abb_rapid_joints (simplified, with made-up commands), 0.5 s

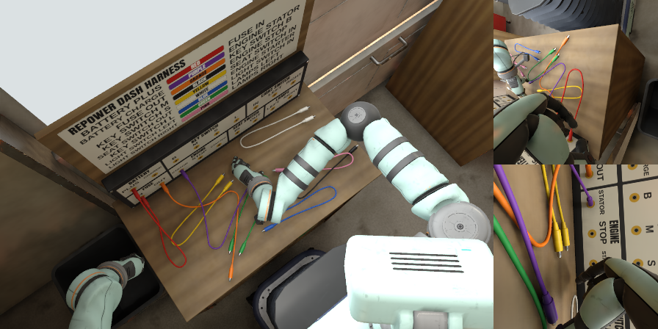R joints 87 29 -95 107 61 -118 113, 510 -42 17, 36 -50 -79, 91 39 16, 49, tips 12 -3 105, 13 82 106, 5 36 62. L joints 82 103 -72 120 123 -67 -68, 465 358 166, 57 30 -76, 22 84 50, 10, tips 15 -23 90, 15 -56 91, 5 -36 62. Torso joints 207. Base. Camera 242 160 1075, 25 -18 -95, -60 -80 0
T_ROB_R: MoveAbsJ [87.4,28.5,-95.0,106.9,61.1,-118.1,113.4], v10, fine, tool0;
T_ROB_R: g_MoveTo 48.9;
T_ROB_R: Set_thumb [11.6,-2.5,104.8];
T_ROB_R: Set_index [12.9,81.6,105.7];
T_ROB_R: Set_middle [4.7,36.4,62.4];
T_ROB_L: MoveAbsJ [81.9,103.5,-71.7,119.8,123.3,-66.6,-67.8], v10, fine, tool0;
T_ROB_L: g_MoveTo 10.2;
T_ROB_L: Set_thumb [14.7,-23.1,90.1];
T_ROB_L: Set_index [15.0,-55.6,91.5];
T_ROB_L: Set_middle [5.2,-36.2,62.2];
Set_torso [207.0];
Set_base [0.0,0.0,0.0];

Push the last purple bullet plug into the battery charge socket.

T_ROB_R: MoveAbsJ [86.5,25.4,-95.2,110.7,66.9,-128.2,122.2], v80, fine, tool0;
T_ROB_R: g_MoveTo 50.2;
T_ROB_R: Set_thumb [13.2,-3.2,104.5];
T_ROB_R: Set_index [12.7,81.5,105.8];
T_ROB_R: Set_middle [5.2,36.4,62.1];
T_ROB_L: MoveAbsJ [81.8,103.3,-71.8,119.7,123.1,-66.4,-67.9], v10, fine, tool0;
T_ROB_L: g_MoveTo 10.4;
T_ROB_L: Set_thumb [14.6,-22.9,90.1];
T_ROB_L: Set_index [15.0,-55.5,91.5];
T_ROB_L: Set_middle [5.2,-36.2,62.3];
Set_torso [207.9];
